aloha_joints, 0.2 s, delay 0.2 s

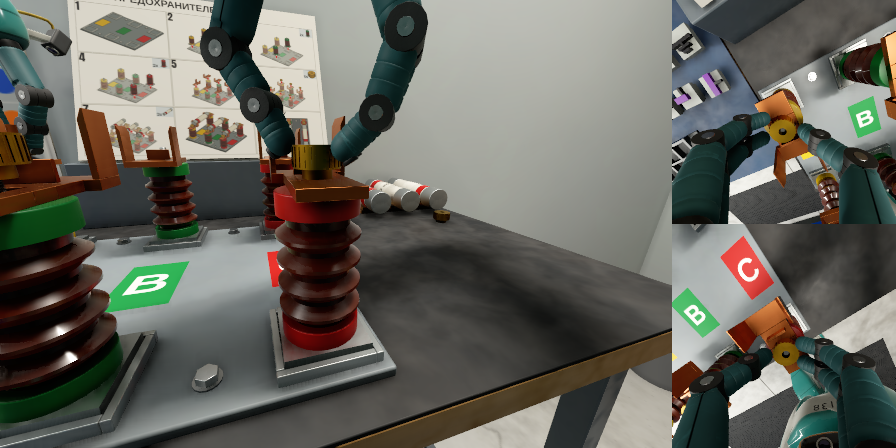R joints 118 63 -63 135 -70 94 52, 327 -104 148, 2 0 -100, -66 -75 -1, 25, tips 0 -21 144, 12 20 146, -12 22 147. L joints 122 48 -80 64 -78 96 -87, 621 136 147, -1 0 -100, -65 -76 0, 29, tips 0 23 146, 12 -23 147, -12 -23 146. Torso joints 392. Base. Camera 180 -43 142, 85 -44 -29, -46 -89 0
[2.135, 0.830, -1.394, 1.115, -1.363, 1.669, -1.512, 0.23, 0.000, 0.023, 0.146, 0.012, -0.023, 0.147, -0.012, -0.023, 0.146, 2.067, 1.102, -1.092, 2.362, -1.216, 1.633, 0.912, 0.20, 0.000, -0.021, 0.144, 0.012, 0.020, 0.146, -0.012, 0.022, 0.147, 0.392, 0.000, 0.000, 0.000]

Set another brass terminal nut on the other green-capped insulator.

[2.141, 0.827, -1.407, 1.107, -1.352, 1.662, -1.123, 0.16, 0.000, 0.018, 0.146, 0.012, -0.018, 0.147, -0.012, -0.019, 0.146, 2.098, 1.140, -1.050, 2.326, -1.148, 1.674, 0.868, 0.23, 0.000, -0.024, 0.145, 0.012, 0.024, 0.147, -0.012, 0.024, 0.147, 0.392, 0.000, 0.000, 0.000]
